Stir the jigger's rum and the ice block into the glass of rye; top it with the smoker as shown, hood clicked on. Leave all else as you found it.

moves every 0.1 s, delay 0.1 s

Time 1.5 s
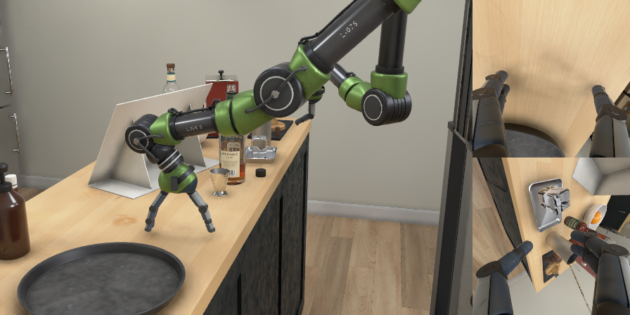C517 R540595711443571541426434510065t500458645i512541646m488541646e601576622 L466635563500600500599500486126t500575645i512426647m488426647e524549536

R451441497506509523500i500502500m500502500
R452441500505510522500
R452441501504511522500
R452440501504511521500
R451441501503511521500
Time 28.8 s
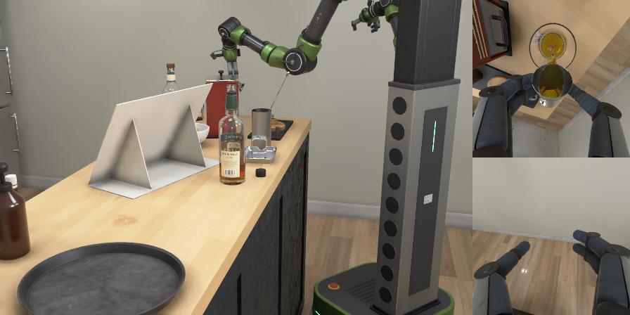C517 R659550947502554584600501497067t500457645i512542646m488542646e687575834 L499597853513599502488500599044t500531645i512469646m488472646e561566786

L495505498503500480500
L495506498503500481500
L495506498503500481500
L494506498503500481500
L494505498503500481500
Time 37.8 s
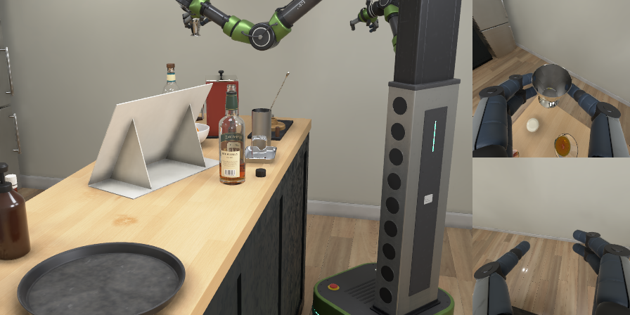C517 R652550945498554584600501502067t500457645i512542646m488542646e684575833 L458537862474550583595500530044t500530645i512468646m488472646e529544783

B488520542
B485525551
B482529560
B479532568
B477534574
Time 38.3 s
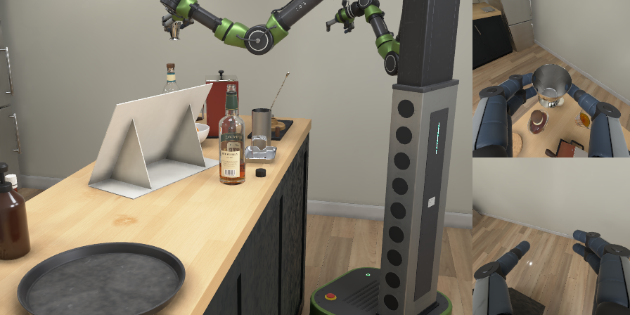C517 R609549924481554582598501522067t500457645i512542646m488542646e666575824 L437538803458550576587500549044t500530645i512468646m488472646e524544745

R502499498 B476536578
B475538581
B474539583
B473539584
B474538582
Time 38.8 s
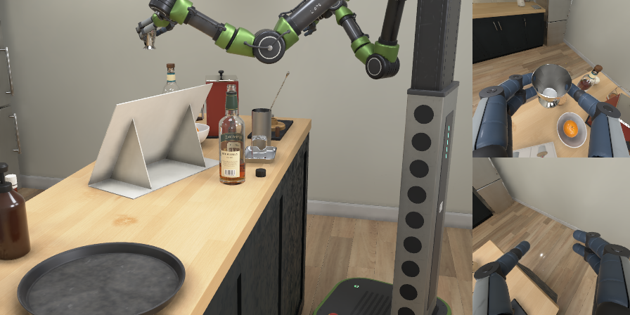C517 R564549887460554574588501547067t500457645i512542646m488542646e644575803 L430538725439550562571500570044t500530645i512468646m488472646e530544686

B475537579
B477535575
B479532569
B481528562
B484525554
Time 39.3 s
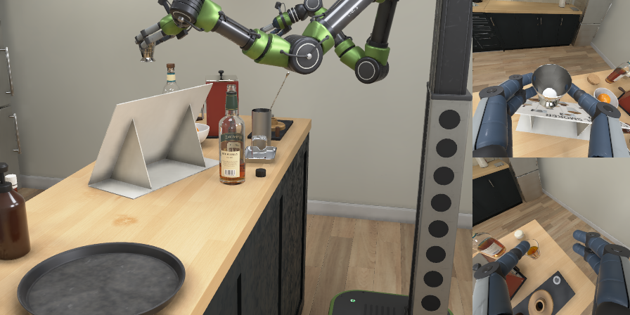C517 R531549840442554561573501568067t500457645i512542646m488542646e629575780 L443538648425550544551499586044t500530645i512468646m488472646e550544638

B487521544
B490516534
B493511523
B497506513
hold
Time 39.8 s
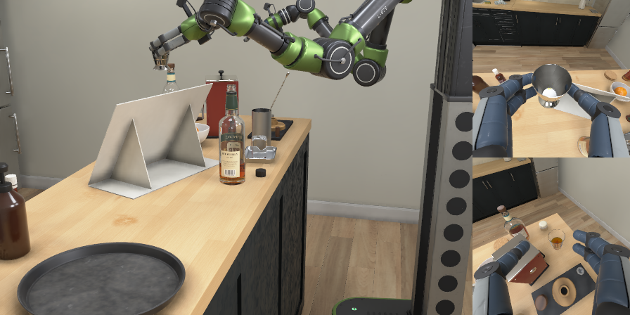C517 R520549817436554555565501576067t500457645i512542646m488542646e625575769 L455537617421550536541500591044t500530645i512468646m488472646e562544619

hold
hold
hold
hold
hold
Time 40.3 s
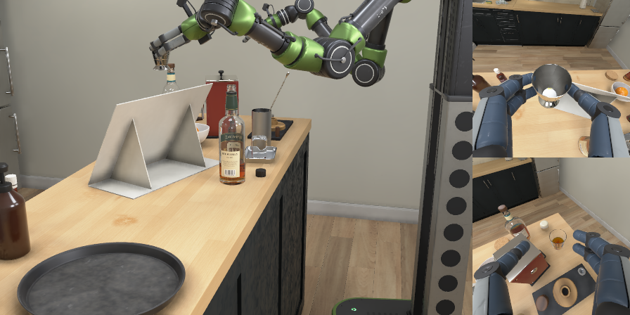C517 R520549818436554554565501576067t500457645i512542646m488542646e625575769 L455537618421550535541500591044t500530645i512468646m488472646e562544619

hold
hold
hold
R501500502
hold
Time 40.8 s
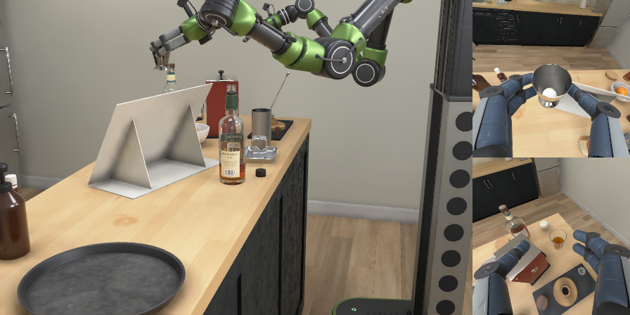C517 R520549818436554554565501576067t500457645i512542646m488542646e625575769 L455537618421550535541500591044t500530645i512468646m488472646e562544619

hold
hold
L504504501
L506512502
L512526504
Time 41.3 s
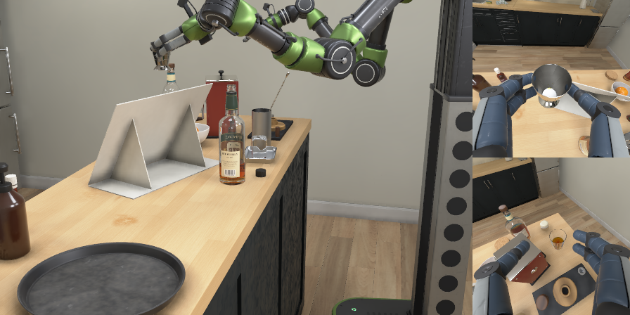C517 R520549818436554554565501576067t500457645i512542646m488542646e625575769 L455540618421550536541500591044t500530645i512468646m488472646e563545619

L517539505
L523551506500501500500
L527559507
L530564508
L531566509
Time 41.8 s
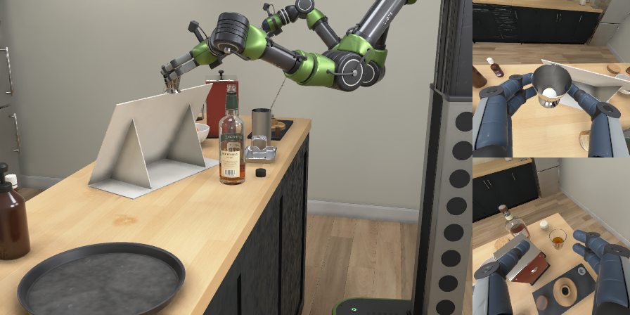C517 R520549818436554554565501576067t500457645i512542646m488542646e625575769 L463558620421550536541500591044t500530645i512468646m488472646e572555623

L531566509
L531566509
L531566509
L532566510
L532566511500499500500
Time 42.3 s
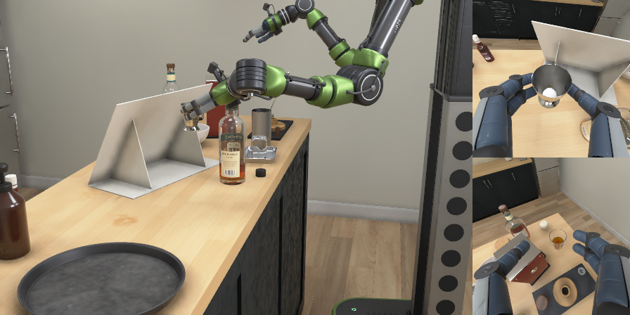C517 R520549818436554554565501576067t500457645i512542646m488542646e625575769 L474584623421550536542500591044t500530645i512468646m488472646e586565630

L532566512
L532565515
L532564516500499500500
L529560517499499500500
L524556515499498499500
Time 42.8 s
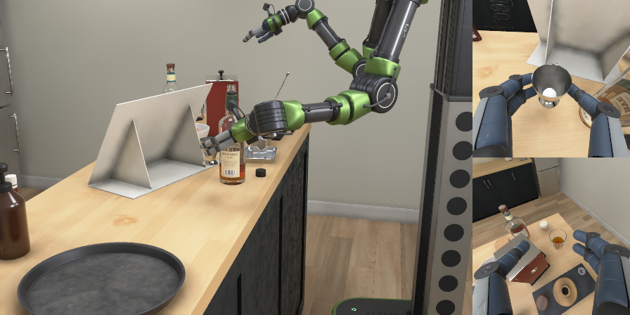C517 R520549818436554554565501576067t500457645i512542646m488542646e625575769 L487612629420549535540500592044t500530645i512468646m488472646e597571636

L516549511
L510541507
L505531503
L502522501500500500500
L501516500
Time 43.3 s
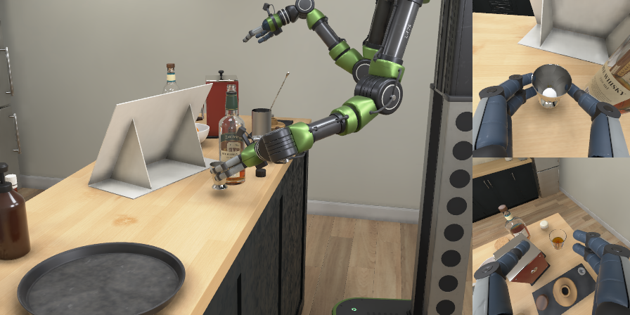C517 R520549818436554554565501576067t500457645i512542646m488542646e625575769 L490625631420550534539500592044t500530645i512468646m488472646e599572637

L501512501
hold
hold
L501500500
hold
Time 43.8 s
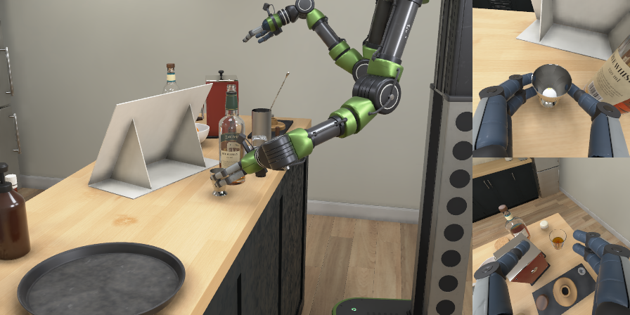C517 R520549818436554554565501576067t500457645i512542646m488542646e625575769 L490628631420550534539500592044t500530645i512468646m488472646e598571637

hold
hold
hold
L501500500
L501500499
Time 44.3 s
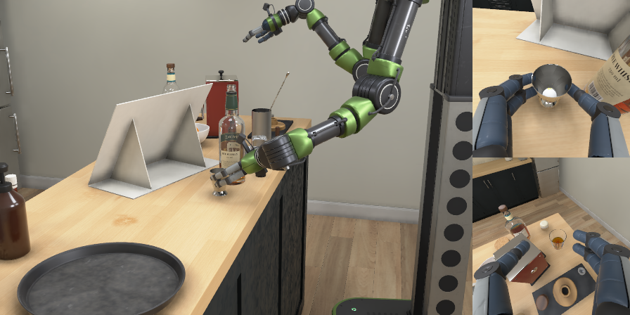C517 R520549818436554554565501576067t500457645i512542646m488542646e625575769 L490629631420550534539500592044t500530645i512468646m488472646e598571637

hold
hold
hold
Lt500492498i500507499m500507498
Lt500497500i500502500m500502500
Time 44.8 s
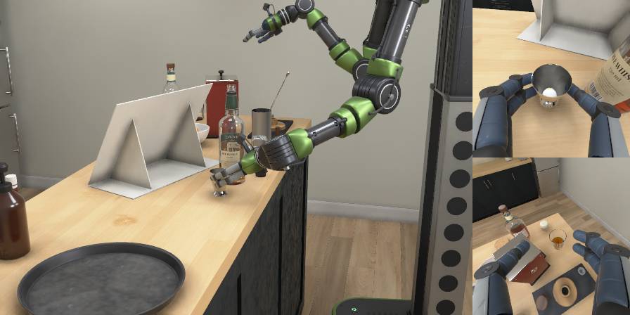C517 R520549818436554554565501576067t500457645i512542646m488542646e625575769 L490629631420550534539500592044t500531645i512468646m488472646e598571637

Lt500501500i500499500m500499500
Lt500502500i500498500m500498500
Lt500503500i500497500m500497500
Lt500504500i500496500m500496500
Lt500510500i500491500m500489500
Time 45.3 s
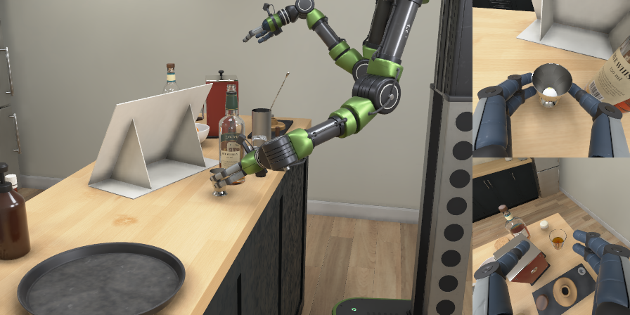C517 R520549818436554554565501576067t500457645i512542646m488542646e625575769 L490629631420550534539500592051t500534645i512465647m488469646e598571636

Li500493500
Lm500492500
hold
hold
hold
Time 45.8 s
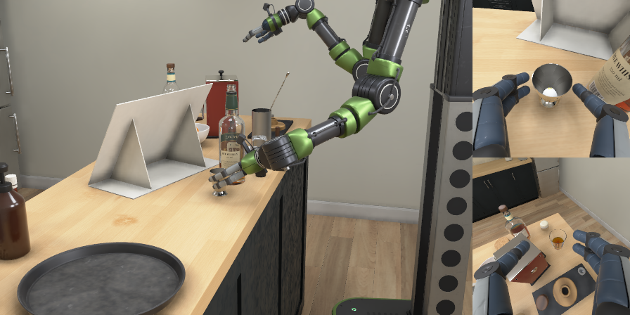C517 R520549818436554554565501576067t500457645i512542646m488542646e625575769 L490629631420550534539500592068t500543645i512458647m488458646e598571636

R501502495499499499500i500499500m500499500 L505495499
R501506487499498497500 L510490497
R500513473498496493500 L519482493
R500519460497493490500 L526475490500500501500
R499525447495491486500 L530468486499499502500
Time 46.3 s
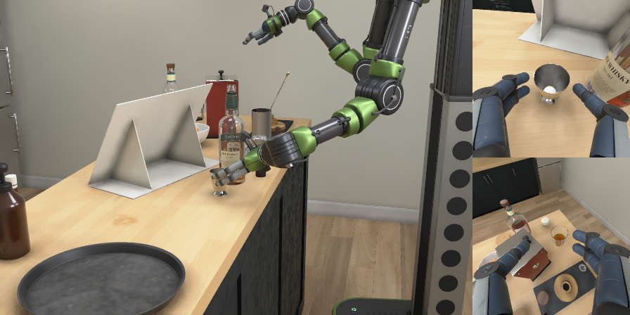C517 R520553810437560550561498579066t500457645i512541646m488541646e625576768 L495623628420550534539500592068t500543645i512458647m488458646e602573638

R499529439494490484500 L530463483498498504500
R499532434494489483500 L526457477495496506500
R500533432494489483500 L521453473492493509500
R500533431494488482500 L518449469490492511500
R500533431494488482500 L517448468490491513500
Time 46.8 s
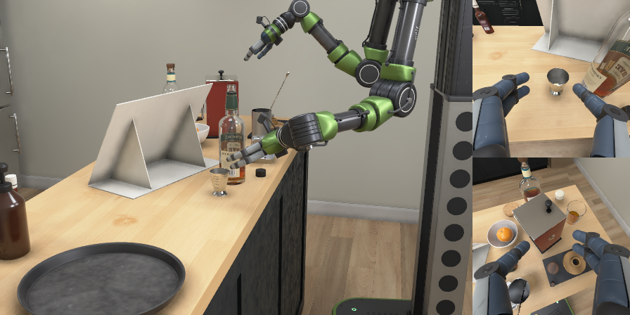C517 R519566784447576537548492587066t500457645i512541646m488541646e624576765 L504606618414544524532512594068t500543645i512458647m488458646e613575643

R500533431494488482500 L515449469490491513500
R501532431494489482500 L513454472491492512500
R501532431494489482500 L511463478493493509500
R501533431494489482500 L508473484495495507500
R501533430494489482500 L505484491497497504500
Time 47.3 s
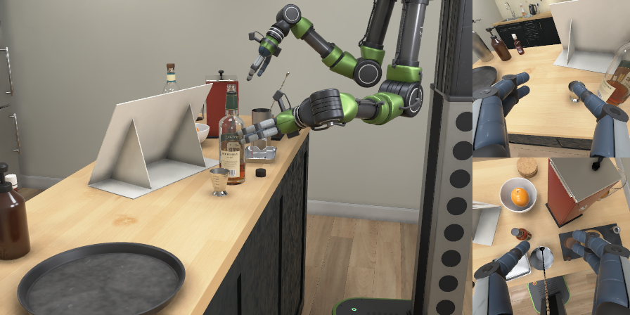C517 R518578759460588525534489593066t500457645i512541646m488541646e619575762 L508592609407535512521524595068t500543645i512458647m488458646e618576645

R502533430494489482500
R503533431494489483500
R504534431494489483500
R504535433493489483500
R505537434493489482500
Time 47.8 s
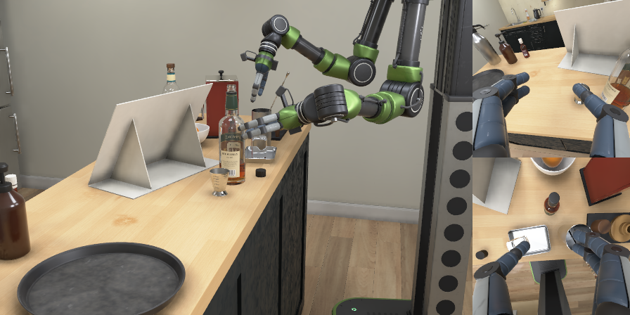C517 R519592732480597513518490598066t500457645i512541646m488541646e610572757 L508590608406533510519525595068t500543645i512458647m488458646e618576646

R505537440492490483500
R505536447491491485500
R504529460492493488500
R504522472493495492500
R503512485
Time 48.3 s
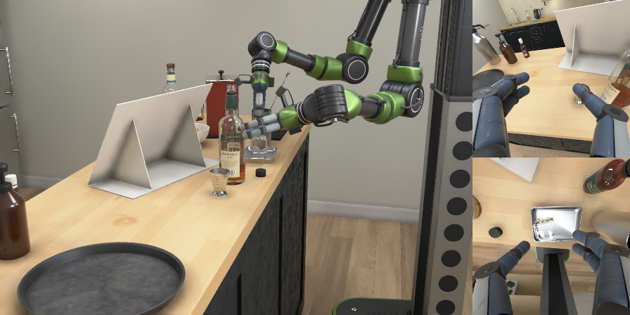C517 R520606711499600502505498600066t500457645i512541646m488541646e603569752 L508590607406533510519525595068t500543645i512458647m488458646e618576646

R503506494497498498500
hold
hold
hold
hold
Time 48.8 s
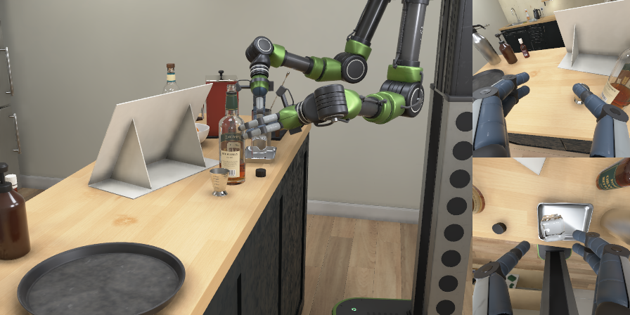C517 R521607710500600500504500600066t500457645i512541646m488541646e602569752 L508590608406533510519525595068t500543645i512458647m488458646e618576646

hold
hold
hold
hold
R501505501500499500500
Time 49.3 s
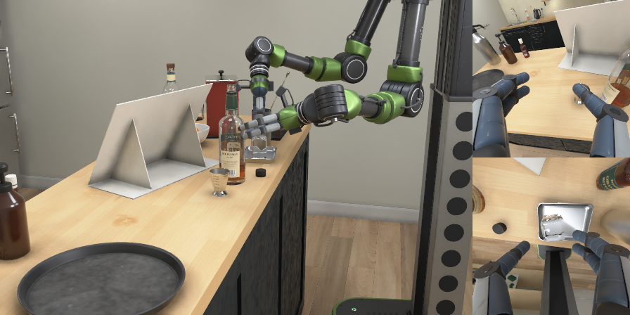C517 R521607710500600500504500600066t500457645i512541646m488541646e602569752 L508590608406533510519525595068t500543645i512458647m488458646e618576646

R500512502500498500500
R500519503500497500500
R499524503
R500525503500498501500
R500524502
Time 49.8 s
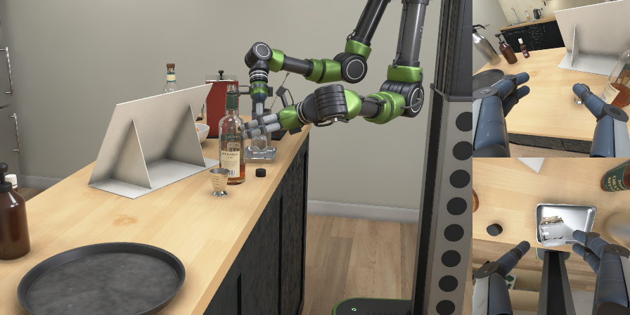C517 R520614710500600500501500600066t500457645i512541646m488541646e603569752 L508590608406533510519525595068t500543645i512458647m488458646e618576646

R501521502
R501518502500499500500
R502512501
R501507501
R501502501
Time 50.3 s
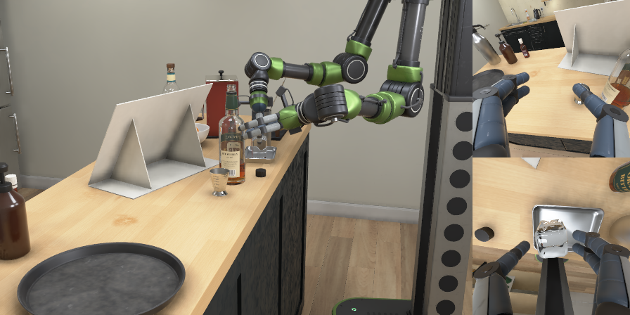C517 R520621711500600500500500600066t500457645i512541646m488541646e603569752 L508590608406533510519525595068t500543645i512458647m488458646e618576646

hold
hold
Rt500504500i500496500m500496500
Rt500505500i500495500m500495500
Rt500505500i500495500m500495500
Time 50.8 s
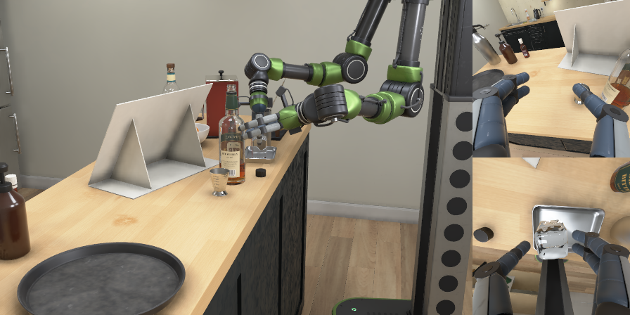C517 R520621711500600500499500600059t500461645i512537646m488537646e603569752 L508590608406533510519525595068t500543645i512458647m488458646e618576646

Rt500505500i500495500m500495500
Rt500505500i500495500m500495500
Rt500505500i500495500m500495500
Rt500505500i500495500m500495500
Rt500505500i500495500m500495500
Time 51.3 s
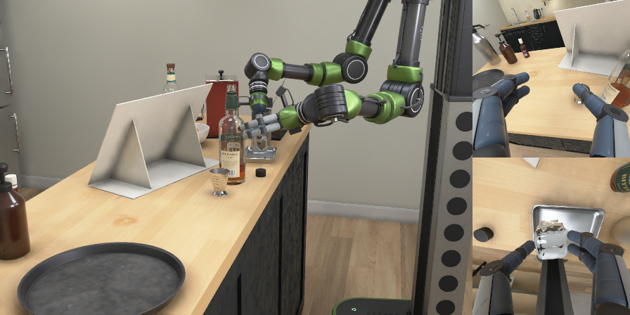C517 R520621711500600500499500600047t500467645i512532647m488532647e603569752 L508590608406533510519525595068t500543645i512458647m488458646e618576646

Ri500497500m500497500
Rt500515496i500489497m500489497
Rt500525492i500481495m500481495
Rt500528490i500478494m500478494
Rt500528490i500477494m500477494
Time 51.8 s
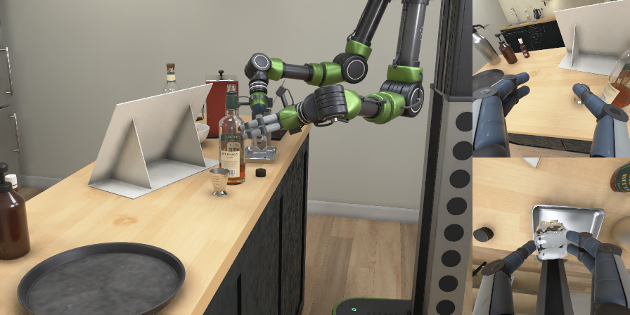C517 R520621711500600500499500600044t500470645i512531646m488531646e603569752 L508590608406533510519525595068t500543645i512458647m488458646e618576646

hold
hold
R501493501m500477493
R501486501
R501474502499501501500
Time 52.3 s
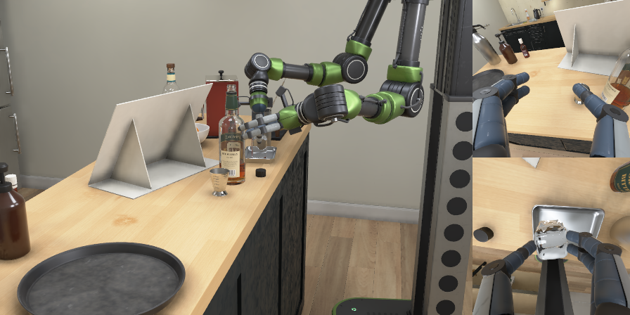C517 R520619711500600500499500600044t500470645i512531646m488531646e603569752 L508590608406533510519525595068t500543645i512458647m488458646e618576646

R500464504499502501500
R497454509498505503500
R493447515498508505500
R489442523497513507500
R486439530496516509500
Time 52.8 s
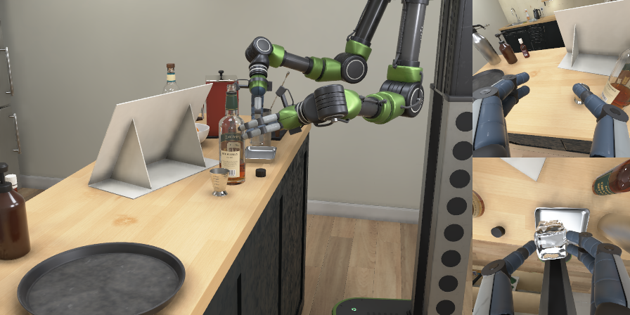C517 R517600715494600498509503600044t500470645i512531646m488531646e603570753 L508590608406533510519525595068t500543645i512458647m488458646e618576646

R484439537495518509500
R483441542495519509500
R482445547496519508500
R482449551497519508500
R482452556497518507500
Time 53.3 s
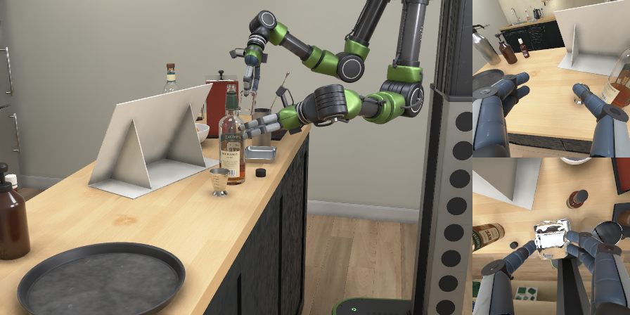C517 R511581730483598495530510595044t500470645i512531646m488531646e601569758 L508590608406533510519525595068t500543645i512458647m488458646e618576646

R482455559498518506500
R483458561498518505500
R485461563499518504500
R487462564499518503500
R489464566499518502500
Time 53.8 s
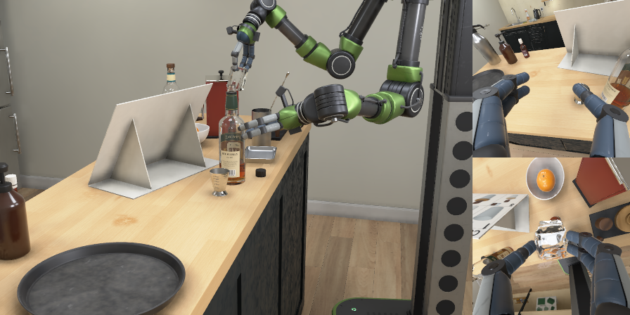C517 R503563756475597498553516583044t500470645i512531647m488531646e595566765 L508590608406533510519525595068t500543645i512458647m488458646e618576646

R490466567499518502500
R492469568499518501500
R493472569499518501500
R495475571499518500500
R496480572500517500500
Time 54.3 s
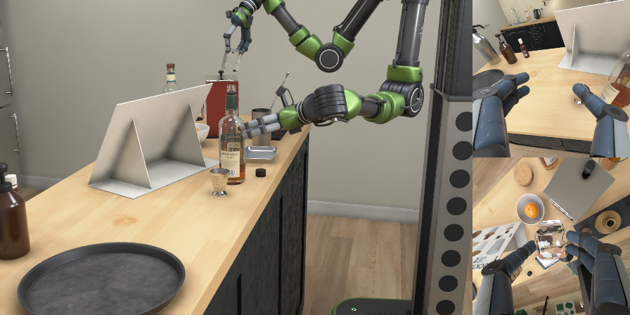C517 R500552783474597502572518568044t500470645i512531647m488531646e588562775 L508590608406533510519525595068t500543645i512458647m488458646e618576646

R497485573500517500500
R497490574500517499500
R498495575500517498500
R499501575500517497500
R501507574500517496500
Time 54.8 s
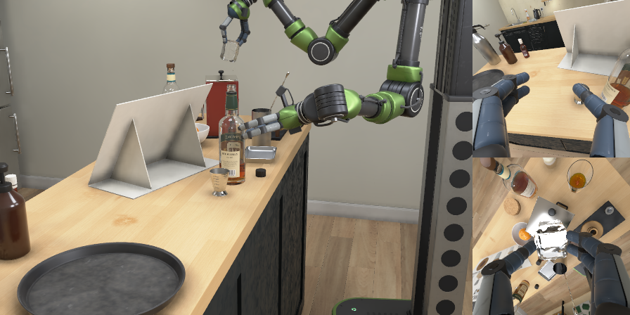C517 R499550809477597507584516552044t500470645i512531647m488531646e585556787 L508590608406533510519526595068t500543645i512458647m488458646e618576646

R502515571499517496500
R502524568499517495500
R503536560498517493500 L501499500
R504548550497516492500
R504559535496515492500
